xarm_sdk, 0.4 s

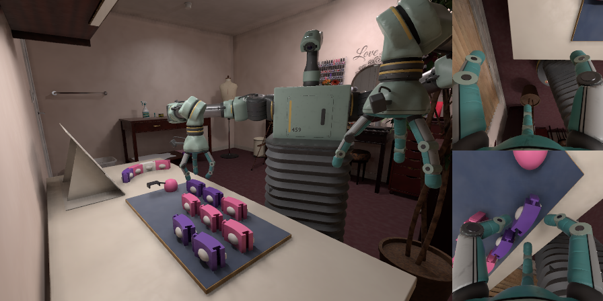R 329 -377 87, 0 0 -100, -91 41 0, 63, tips 0 -39 146, 34 20 146, -34 20 146. L 547 144 232, 0 0 -100, 0 -100 0, 142, tips 0 82 147, 71 -41 147, -71 -41 147. Base. Camera 1026 6 356, -91 -35 -22, -35 94 -2
right.set_servo_cartesian([329.0, -376.6, 87.4, -179.8, 0.0, -114.2])
right.set_gripper_position(378)
right.move_thumb(0.0, -39.5, 146.4)
right.move_index(34.3, 19.8, 146.4)
right.move_middle(-34.4, 20.1, 146.3)
left.set_servo_cartesian([546.7, 144.1, 232.3, -179.9, 0.1, 0.0])
left.set_gripper_position(850)
left.move_thumb(0.0, 82.0, 146.6)
left.move_index(71.1, -41.1, 146.5)
left.move_middle(-71.1, -41.0, 146.5)
base.move(0.0, 0.0, 0.0)

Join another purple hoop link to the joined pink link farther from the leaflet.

right.set_servo_cartesian([327.5, -376.4, 72.7, -179.9, 0.0, -113.7])
right.set_gripper_position(381)
right.move_thumb(0.0, -40.3, 146.4)
right.move_index(34.8, 19.9, 146.2)
right.move_middle(-34.5, 20.3, 146.3)
left.set_servo_cartesian([546.7, 144.1, 232.3, -180.0, 0.1, 0.0])
base.move(-0.1, 0.0, 0.0)
